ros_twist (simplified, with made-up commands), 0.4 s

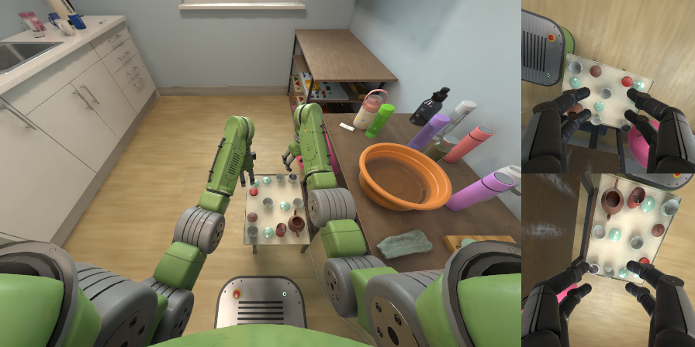R 607 -160 773, 0 0 -100, -27 96 0, 53, tips 18 -34 147, 18 35 147, -18 34 147, -18 -34 147. L 541 64 773, 0 0 -100, 96 27 0, 52, tips 18 34 147, 18 -34 147, -18 -34 147, -18 34 147. Base. Head 0 53. Camera 108 -1 1378, 60 0 -80, 0 -100 0

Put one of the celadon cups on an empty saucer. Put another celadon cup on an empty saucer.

right_twist: {linear: {x: -0.044, y: -0.046, z: -0.201}, angular: {x: 0.01, y: -0.01, z: -0.15}}
right_gripper: {position: 0.052}
right_thumb: {thumb_x: 0.000, thumb_y: 0.000, thumb_z: 0.000}
right_index: {index_x: 0.000, index_y: 0.000, index_z: 0.000}
right_middle: {middle_x: 0.000, middle_y: 0.000, middle_z: 0.000}
right_ring: {ring_x: 0.000, ring_y: 0.000, ring_z: 0.000}
left_twist: {linear: {x: -0.121, y: -0.021, z: -0.201}, angular: {x: 0.00, y: 0.01, z: -0.12}}
left_gripper: {position: 0.052}
left_thumb: {thumb_x: 0.000, thumb_y: 0.000, thumb_z: 0.000}
left_index: {index_x: 0.000, index_y: 0.000, index_z: 0.000}
left_middle: {middle_x: 0.000, middle_y: 0.000, middle_z: 0.000}
left_ring: {ring_x: 0.000, ring_y: 0.000, ring_z: 0.000}
cmd_vel: {linear: {x: 0.000, y: 0.000}, angular: {z: 0.000}}
head: {pan: 0.00, tilt: 0.00}
